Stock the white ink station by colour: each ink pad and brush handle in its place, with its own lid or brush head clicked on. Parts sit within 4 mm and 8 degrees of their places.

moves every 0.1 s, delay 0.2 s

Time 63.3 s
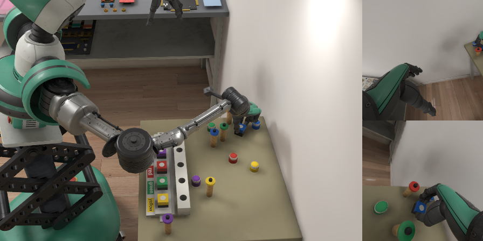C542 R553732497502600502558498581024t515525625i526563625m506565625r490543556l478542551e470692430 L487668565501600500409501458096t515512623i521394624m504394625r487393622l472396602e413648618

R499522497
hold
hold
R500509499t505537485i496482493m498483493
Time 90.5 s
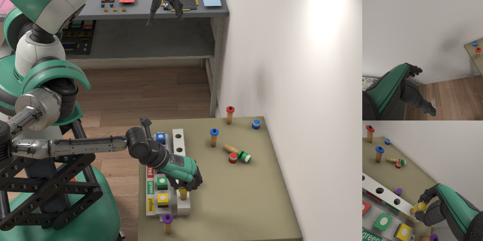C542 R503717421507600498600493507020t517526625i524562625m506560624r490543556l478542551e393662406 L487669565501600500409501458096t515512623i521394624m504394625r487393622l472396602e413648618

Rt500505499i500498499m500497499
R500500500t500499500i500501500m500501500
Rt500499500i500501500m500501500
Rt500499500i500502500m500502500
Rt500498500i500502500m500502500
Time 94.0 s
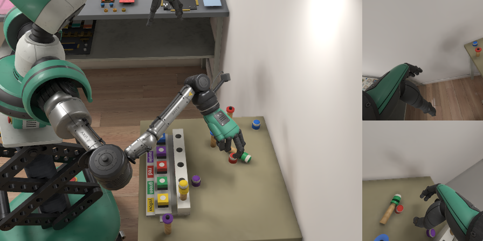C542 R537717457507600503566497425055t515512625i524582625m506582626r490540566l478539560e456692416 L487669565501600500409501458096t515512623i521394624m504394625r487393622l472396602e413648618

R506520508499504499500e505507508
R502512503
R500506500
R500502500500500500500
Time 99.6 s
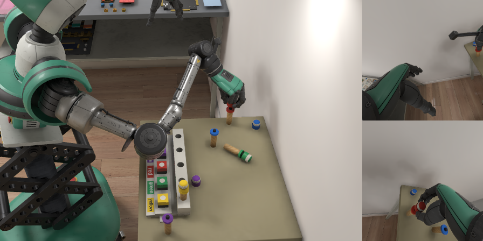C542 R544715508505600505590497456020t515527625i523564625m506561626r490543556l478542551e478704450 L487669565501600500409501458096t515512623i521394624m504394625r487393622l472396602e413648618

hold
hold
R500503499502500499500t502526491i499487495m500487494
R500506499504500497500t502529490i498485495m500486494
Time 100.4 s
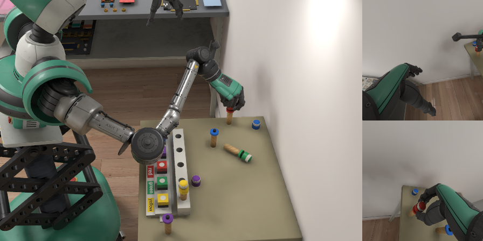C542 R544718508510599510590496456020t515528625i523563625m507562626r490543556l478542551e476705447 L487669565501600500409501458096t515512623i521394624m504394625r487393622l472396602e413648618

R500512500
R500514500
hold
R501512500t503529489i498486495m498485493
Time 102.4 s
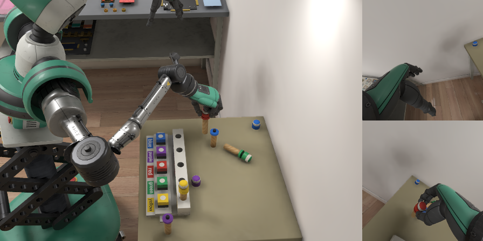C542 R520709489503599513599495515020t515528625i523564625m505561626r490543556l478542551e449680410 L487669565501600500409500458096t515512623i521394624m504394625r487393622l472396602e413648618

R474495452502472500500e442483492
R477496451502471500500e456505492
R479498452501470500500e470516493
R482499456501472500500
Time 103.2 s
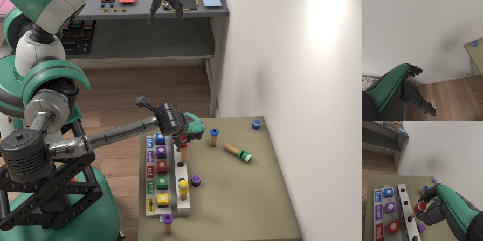C542 R502707454494599512562494578020t515528625i523564625m505561626r490543556l478542551e413666402 L487669565501600500409501458096t515512623i521394624m504394625r487393622l472396602e413648618

R500503499
hold
hold
R500499499503500503500
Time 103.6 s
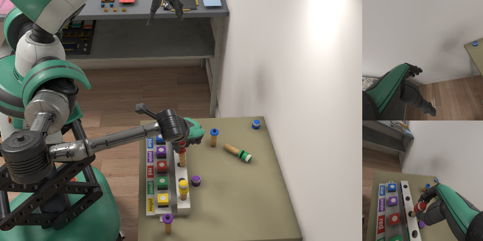C542 R502709452493599511558495581020t515528625i523564625m505561626r490543556l478542551e413667402 L487669565501600500409501458096t515512623i521394624m504394625r487393622l472396602e413648618

R501499499505500505500
R502499499506500506500
R502498499506500506500
R500499499503500504500
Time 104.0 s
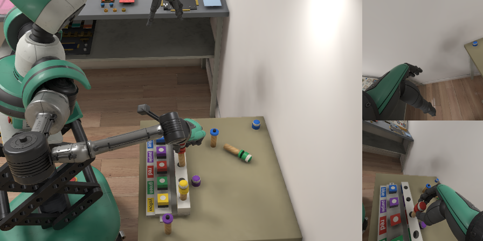C542 R502709452488598516558494581020t515528625i523564625m505561626r490543556l478542551e415668402 L487669565501600500409501458096t515512623i521394624m504394625r487393622l472396602e413648618

R500499500501500502500
hold
hold
R499500500
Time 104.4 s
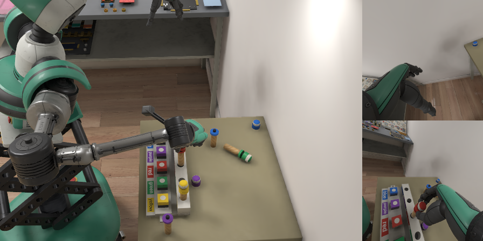C542 R502708452483596520559493581020t515528625i523564625m505561626r490543556l478542551e417669402 L487669565501600500409501458096t515512623i521394624m504394625r487393622l472396602e413648618

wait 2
R500500500
R500502500
R500503500500500501500
R500505500
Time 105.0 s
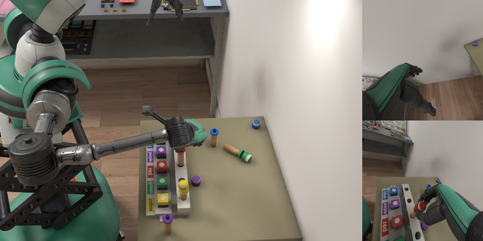C542 R502708452483596520559494581020t515528625i523564625m505561626r490543556l478542551e417669402 L487669565501600500409501458096t515512623i521394624m504394625r487393622l472396602e413648618

R500505500
R499505500
R499505500
R500505500
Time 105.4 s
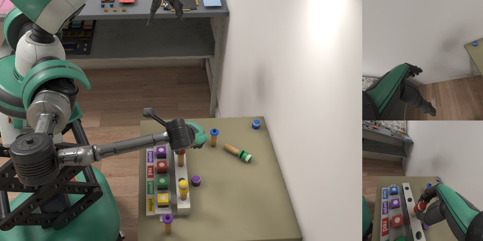C542 R502710452482596520559494581020t515528625i523564625m505561626r490543556l478542551e418669402 L487669565501600500409501458096t515512623i521394624m504394625r487393622l472396602e413648618

R500506500
R500506500
R500505500
R500505500
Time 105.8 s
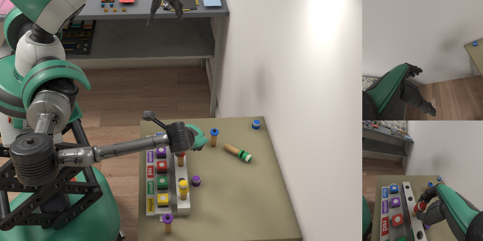C542 R502713452482596520559494581020t515528625i523564625m505561626r490543556l478542551e418669402 L487669565501600500409501458096t515512623i521394624m504394625r487393622l472396602e413648618

R499505500
R499505500
R500503500
hold
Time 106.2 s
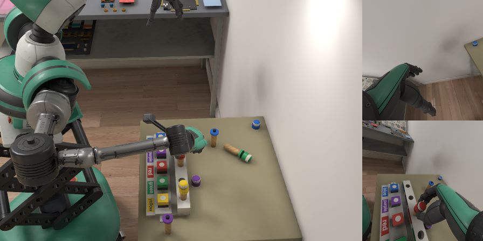C542 R502716452482596520559494581020t515528625i523564625m505561626r490543556l478542551e418669402 L487669565501600500409501458096t515512623i521394624m504394625r487393622l472396602e413648618

hold
hold
R499499500497500496500t503528490i498487496m500486494
R498499501494500492500t503529489i498486495
R497499502493501491500
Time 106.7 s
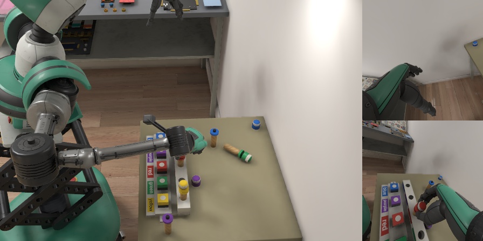C542 R502716452482596520559494581020t515528625i523564625m505561626r490543556l478542551e418669402 L487669565501600500409501458096t515512623i521394624m504394625r487393622l472396602e413648618

R497500502493501491500t503529489m500485493
R497500502492501491500
R498501502493500491500
R499505500496500494500
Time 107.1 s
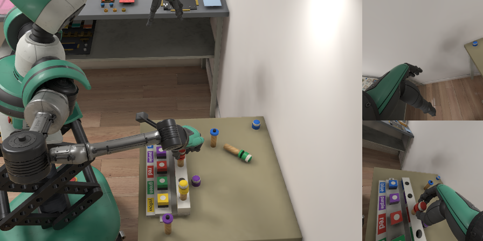C542 R501716452494599511559495581019t515529624i524564625m505562626r490543556l478542551e413667402 L487669565501600500409501458096t515512623i521394624m504394625r487393622l472396602e413648618

R499510499498500498500
R499510499
hold
hold
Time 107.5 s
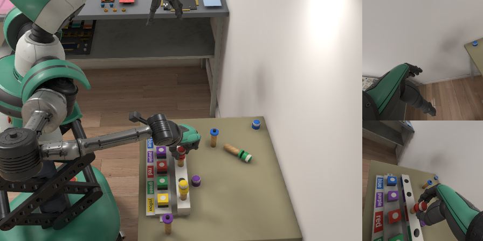C542 R501717452503600504559494581019t515529624i524564625m505562626r490543556l478542551e409666402 L487668565501600500409501458096t515512623i521394624m504394625r487393622l472396602e413648618

R499513500499500500500t504533486i498484494m500483491
R499517500498500498500t504534485i498483494m500482491
Rt504535485
R498513500
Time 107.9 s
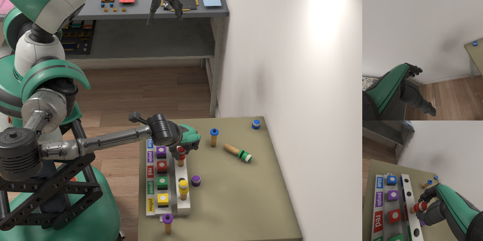C542 R501717452505600503559495581019t515529624i524563625m506561625r490543556l478542551e409666402 L487669565501600500409501458096t515512623i521394624m504394625r487393622l472396602e413648618

hold
hold
R499506500t504531488i496486496m498484493
R499501501t504529489i497487496m499485493
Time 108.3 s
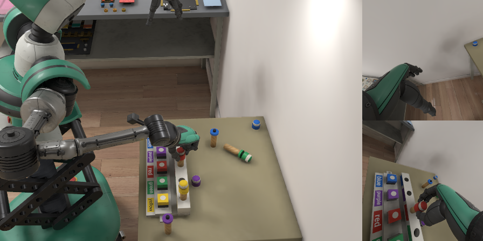C542 R501718452507600502559494580018t514529624i525563625m507562625r490543556l478542551e408665402 L486668565501600500409501458096t515512623i521394624m504394625r487393622l472396602e413648618

R500501501t503527490i497488496m499486494
Rt503523493i498489497m500488495
R499501500500500500500t502522493
hold
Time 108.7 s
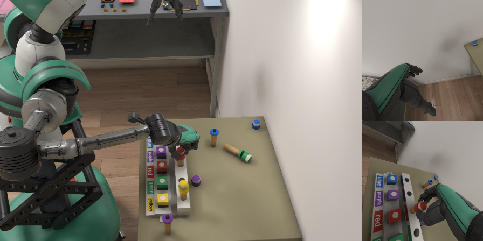C542 R501718452506600502559495581019t515529624i525563625m506562625r490543556l478542551e408665402 L487669565501600500409501458096t515512623i521394624m504394625r487393622l472396602e413648618

R500502500
Rt501517496i498492498m500491497
R500501500t500506499i499497499m500497499
Rt500499500i500501500m500501500
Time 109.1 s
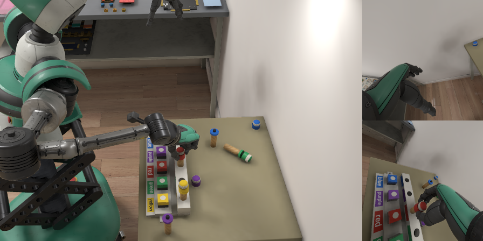C542 R501717452507600502559495581019t515528624i524563625m506562625r490543556l478542551e408665402 L487668565501600500409501458096t515512623i521394624m504394625r487393622l472396602e413648618

R500500500i500502500m500501500
Rt500499500i500502500m500502500
R500499500t500498500i500502500m500502500
R500497500t500495500i500505500m500507500r500499501l500499501
R500490500t501490500i500510500m500513499r500499502l500500503
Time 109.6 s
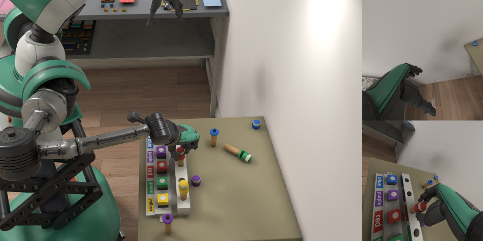C542 R501717452506600502559495581024t514526624i524566625m506564626r490543556l478542551e408665402 L487669565501600500409501458096t515512623i521394624m504394625r487393622l472396602e413648618

R500483499t501487500i500515500m500516499r500498506l500499503
R501481498500498501500t501491500i500511500r500499504l501498506
R504483496500494501500r500497504
R511489491499487501500r500498503l500500503
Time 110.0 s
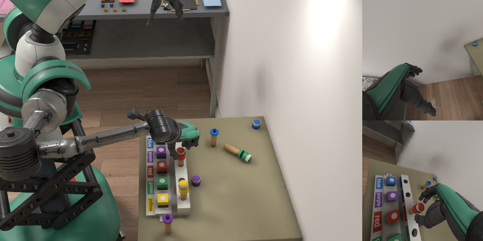C542 R501713452506600502559495581044t515517625i524576626m506576625r490541559l478541553e408665402 L487669565501600500409501458096t515512623i521394624m504394625r487393622l472396602e413648618

R516497486499480502500r500499503l500500502
R519509483500475502500
R519519482500475502500
R516527485499479502500r500501501
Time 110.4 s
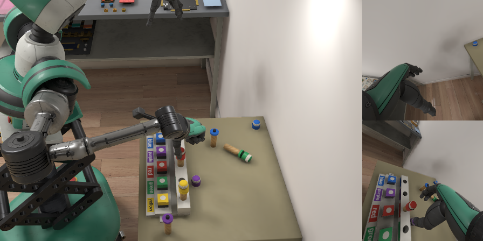C542 R505709449504600502544497590055t515512625i524581625m506582625r490539564l478540558e416668402 L487668565501600500409501458096t515512623i521394624m504394625r487393622l472396602e413648618

R512532489499484501500r500501501
R507532493499491500500r500501501
R503527497499496500500
R501518499r500500501
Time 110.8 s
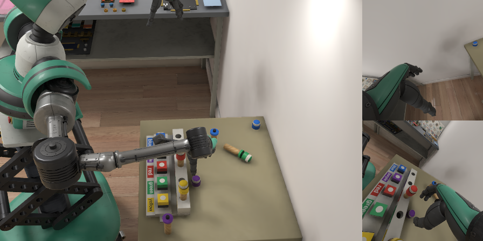C542 R512719443501600503514497599055t515512625i524581625m506582625r490540565l478539559e430674403 L487669565501600500409501458096t515512623i521394624m504394625r487393622l472396602e413648618

R500510500
hold
hold
hold
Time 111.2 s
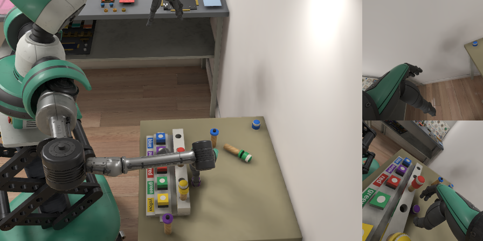C542 R513728442500600502510498599055t515512625i524581625m506582625r490540566l478539559e433675404 L487669565501600500409501458096t515512623i521394624m504394625r487393622l472396602e413648618

R499506500t500505500i499495500m500495500
R499512500500499500500
R499516500t500505500i500495500m500495500
R500516500t500504500i500495500m500495500
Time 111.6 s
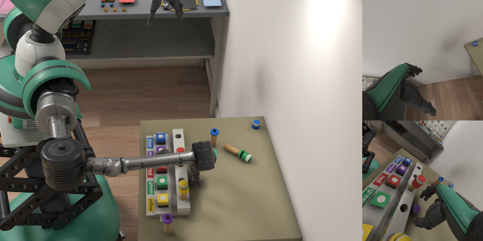C542 R513729442501600502510498599053t515513625i524581626m506581625r490540566l478539559e432675403 L487669565501600500409501458096t515512623i521394624m504394625r487393622l472396602e413648618

R499513500t500504500i500495500m500495500
R500507500t500504500i500495500m500495500
R500503500t500504500i500495500m500495500
Rt499504500i500495500m500496500l500500501
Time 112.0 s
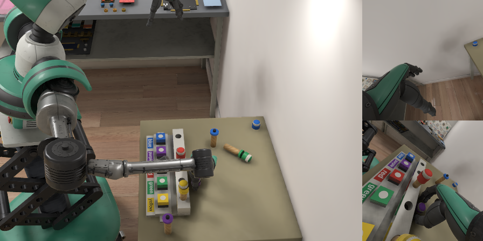C542 R513736442500600502509498600040t515519625i524573626m506574625r490540566l478539559e433675404 L487669565501600500409501458096t515512623i521394624m504394625r487393622l472396602e413648618

Rt499505500i500494500m500496500
Rt500506500i500494500m500496500
Rt500506500i500494500m500496500
Rt500507499i500494499m500496500
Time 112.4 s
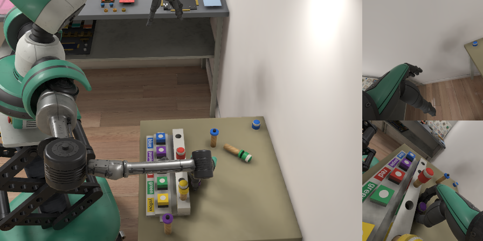C542 R513736442501600501509498600031t515521625i524567626m506569625r490540566l478539560e433675404 L487669565501600500409501458096t515512623i521394624m504394625r487393622l472396602e413648618

Rt500504499m500495500
Rt500502499i500500499
Rt500502500i500499500m501500500
Rt501511498i499496499m500498499r500500499l501500499
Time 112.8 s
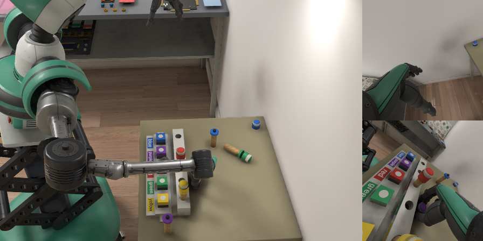C542 R513736442501600501509499600024t515524625i524563626m506564625r490540566l478539560e433675404 L487669565501600500409501458096t515512623i521394624m504394625r487393622l472396602e413648618

Rt501519495i498491498m500494497r500500497l501500497
R499500500t502524493i498488497m499490496
R499497500i498488496r500500497l501500497
R500493500i498488496m500490496r500500497l501500497
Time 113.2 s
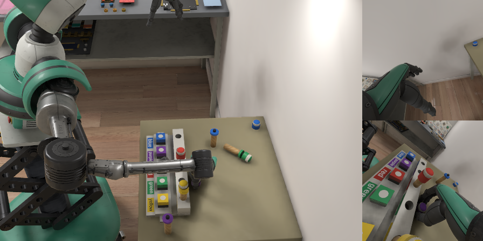C542 R513736442501600501509499600022t515526624i524562625m506563625r490540565l479539559e433675404 L487669565501600500409501458096t515512623i521394624m504394625r487393622l472396602e413648618

R500488498500501499500r500500497
R501478493500502499500m500490496r500500497l500500498
R502468487500504500500r500500497l500500498
R503463476500509501500
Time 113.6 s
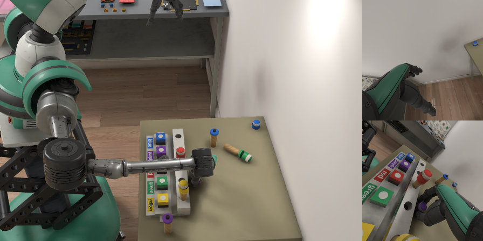C542 R513734441501600502510498600020t515527624i524562626m506563625r490540561l479539555e433675404 L487669565501600500409501458096t515512623i521394624m504394625r487393622l472396602e413648618

R502463464500514500500r500501498l500501498
R497468456500517500500
R491474452500520500500
R482481452500522500500r499501499l500501499
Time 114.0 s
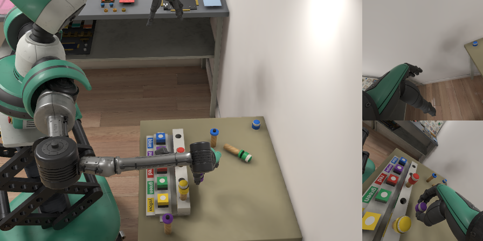C542 R514719432501600502522498597020t515527624i524562626m506563625r491540558l479540553e429673403 L487669565501600500409501458096t515512623i521394624m504394625r487393622l472396602e413648618

R474488454500523500500
R465496460500522500500
R461502466500520500500r500501499l500501499
R466508476500515500500
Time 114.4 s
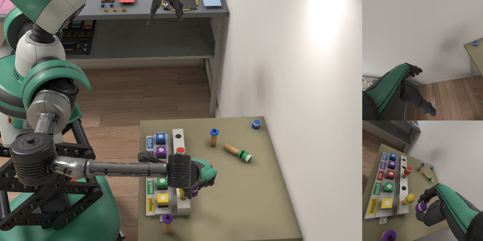C542 R507711411502600502551498586020t515527624i524562626m506563625r490541557l479541552e415668402 L487669565501600500409501458096t515512623i521394624m504394625r487393622l472396602e413648618

R475512486500510500500
R487511494500505501500r500502499
R496508498500502501500
R500504500
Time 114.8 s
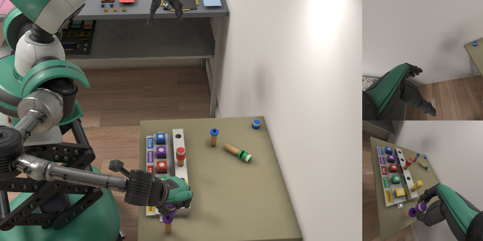C542 R493714400503600501570497571020t515527624i524562626m506563625r490542556l478542551e398666403 L487668565501600500409501458096t515512623i521394624m504394625r487393622l472396602e413648618

R500501500
hold
hold
R500502500501500499500t503525492i498486495m499489495
R500504500503500498500t504528490i497485494m499487494
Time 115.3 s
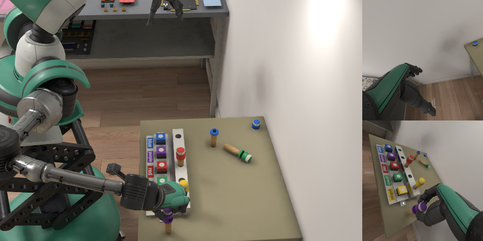C542 R492716399502600501571498570020t515527624i524562626m506563625r490543555l478542551e397666404 L487669565501600500409501458096t515512623i521394624m504394625r487393622l472396602e413648618

R499506500
R499508499
R500511499
R500513499
